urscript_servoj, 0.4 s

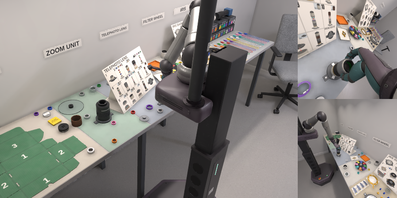R joints 56 71 27 117 37 -53 -30, 402 -239 117, 0 0 -100, 50 -87 0, 53, tips 14 12 124, 23 79 125, 6 81 126, -10 43 56, -22 41 51. Torso joints 911. Base. Camera -536 944 1056, 55 -61 -57, -72 -69 3
servoj([0.9724, 1.2401, 0.4717, 2.0340, 0.6375, -0.9310, -0.5175])
rq_move(115)
set_thumb([0.014, 0.012, 0.124])
set_index([0.023, 0.079, 0.125])
set_middle([0.006, 0.081, 0.126])
set_ring([-0.010, 0.043, 0.056])
set_little([-0.022, 0.041, 0.051])
set_torso([0.911])
set_base([0.000, 0.000, 0.0000])

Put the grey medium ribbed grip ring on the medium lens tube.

servoj([0.9694, 1.2502, 0.4690, 2.0251, 0.6403, -0.9342, -0.5133])
rq_move(154)
set_thumb([0.015, 0.016, 0.124])
set_index([0.023, 0.077, 0.125])
set_middle([0.006, 0.078, 0.125])
set_ring([-0.010, 0.043, 0.055])
set_little([-0.021, 0.041, 0.051])
set_base([0.000, 0.000, 0.0003])
